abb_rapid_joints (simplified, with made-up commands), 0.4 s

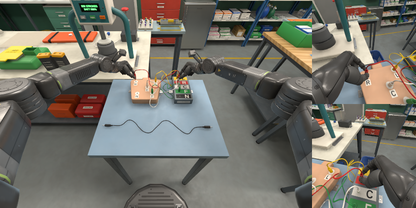R joints 82 31 -96 60 -89 29 -134, 684 -139 86, 5 55 -83, 99 -10 -1, 0, tips 15 36 125, 16 58 127, 6 45 65, -10 42 57, -21 41 52. L joints 81 29 -93 58 90 -31 44, 691 128 88, 5 -55 -84, -100 -9 0, 1, tips 15 -35 124, 16 -58 126, 7 -44 65, -10 -43 57, -21 -41 52. Torso joints 350. Base. Head 0 49. Camera 76 0 558, 65 0 -76, 0 -100 0
T_ROB_R: MoveAbsJ [82.5,31.4,-96.2,60.5,-89.2,29.3,-134.1], v10, fine, tool0;
T_ROB_R: g_MoveTo 0.2;
T_ROB_R: Set_thumb [15.1,36.3,124.6];
T_ROB_R: Set_index [15.5,58.3,126.8];
T_ROB_R: Set_middle [6.3,44.7,64.8];
T_ROB_R: Set_ring [-10.0,42.1,57.2];
T_ROB_R: Set_little [-21.3,41.1,52.1];
T_ROB_L: MoveAbsJ [81.3,29.3,-93.2,58.1,89.8,-30.9,43.9], v10, fine, tool0;
T_ROB_L: g_MoveTo 0.5;
T_ROB_L: Set_thumb [15.4,-35.3,124.0];
T_ROB_L: Set_index [15.9,-57.6,125.7];
T_ROB_L: Set_middle [6.7,-44.0,64.8];
T_ROB_L: Set_ring [-10.1,-42.7,57.3];
T_ROB_L: Set_little [-21.4,-41.1,52.1];
Set_torso [349.5];
Set_base [0.0,0.0,0.0];
Set_head [0.0,49.1];

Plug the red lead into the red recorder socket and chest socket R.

T_ROB_R: MoveAbsJ [81.9,31.9,-96.5,61.5,-90.4,27.6,-133.0], v10, fine, tool0;
T_ROB_R: g_MoveTo 0.0;
T_ROB_R: Set_thumb [16.1,44.4,122.4];
T_ROB_R: Set_index [16.6,49.4,124.3];
T_ROB_R: Set_middle [6.3,44.6,64.9];
T_ROB_R: Set_ring [-10.2,42.2,57.1];
T_ROB_R: Set_little [-20.9,41.1,52.2];
T_ROB_L: MoveAbsJ [80.1,29.1,-92.1,57.1,90.9,-29.9,42.1], v20, fine, tool0;
T_ROB_L: g_MoveTo 0.0;
T_ROB_L: Set_thumb [16.4,-41.8,122.0];
T_ROB_L: Set_index [16.9,-50.9,123.5];
T_ROB_L: Set_middle [6.7,-44.0,64.9];
T_ROB_L: Set_ring [-10.2,-42.8,57.2];
T_ROB_L: Set_little [-21.0,-41.1,52.3];
Set_base [0.0,0.1,0.0];
Set_head [-0.1,49.0];
